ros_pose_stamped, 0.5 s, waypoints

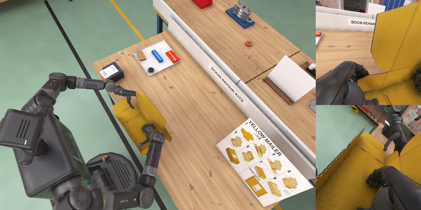R 425 3 817, 1 0 -100, 3 100 0, 57, tips 16 8 124, 21 81 125, 4 79 125, -13 82 122, -27 84 109. L 470 216 845, -1 -70 -71, -100 3 -2, 46, tips 15 -16 125, 21 -77 126, 4 -77 125, -12 -78 122, -27 -80 109. Base. Camera 243 -389 2060, 26 39 -89, 85 -53 1
right_pose: {position: {x: 0.4253, y: 0.0032, z: 0.8167}, orientation: {x: 0.014, y: 1.000, z: 0.002, w: 0.003}}
right_gripper: {position: 0.0568}
right_thumb: {thumb_x: 0.0163, thumb_y: 0.0081, thumb_z: 0.1240}
right_index: {index_x: 0.0214, index_y: 0.0806, index_z: 0.1248}
right_middle: {middle_x: 0.0042, middle_y: 0.0791, middle_z: 0.1246}
right_ring: {ring_x: -0.0125, ring_y: 0.0821, ring_z: 0.1218}
right_little: {little_x: -0.0274, little_y: 0.0836, little_z: 0.1093}
left_pose: {position: {x: 0.4705, y: 0.2158, z: 0.8452}, orientation: {x: 0.642, y: -0.666, z: 0.271, w: 0.268}}
left_gripper: {position: 0.0460}
left_thumb: {thumb_x: 0.0151, thumb_y: -0.0163, thumb_z: 0.1245}
left_index: {index_x: 0.0209, index_y: -0.0774, index_z: 0.1256}
left_middle: {middle_x: 0.0041, middle_y: -0.0773, middle_z: 0.1251}
left_ring: {ring_x: -0.0123, ring_y: -0.0780, ring_z: 0.1218}
left_little: {little_x: -0.0275, little_y: -0.0802, little_z: 0.1092}
base: {forward: 0.0000, left: 0.0000, turn_left: 0.000}

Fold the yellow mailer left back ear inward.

right_pose: {position: {x: 0.4226, y: -0.0013, z: 0.7987}, orientation: {x: 0.014, y: 1.000, z: -0.001, w: 0.002}}
right_gripper: {position: 0.0418}
right_thumb: {thumb_x: 0.0153, thumb_y: 0.0157, thumb_z: 0.1241}
right_index: {index_x: 0.0212, index_y: 0.0787, index_z: 0.1248}
right_middle: {middle_x: 0.0042, middle_y: 0.0794, middle_z: 0.1250}
right_ring: {ring_x: -0.0126, ring_y: 0.0819, ring_z: 0.1218}
right_little: {little_x: -0.0271, little_y: 0.0845, little_z: 0.1093}
left_pose: {position: {x: 0.4206, y: 0.2040, z: 0.8494}, orientation: {x: 0.678, y: -0.643, z: 0.257, w: 0.246}}
left_gripper: {position: 0.0461}
left_thumb: {thumb_x: 0.0151, thumb_y: -0.0168, thumb_z: 0.1245}
left_index: {index_x: 0.0209, index_y: -0.0777, index_z: 0.1256}
left_middle: {middle_x: 0.0041, middle_y: -0.0776, middle_z: 0.1251}
left_ring: {ring_x: -0.0124, ring_y: -0.0778, ring_z: 0.1217}
left_little: {little_x: -0.0275, little_y: -0.0800, little_z: 0.1092}
base: {forward: 0.0000, left: 0.0001, turn_left: 0.000}
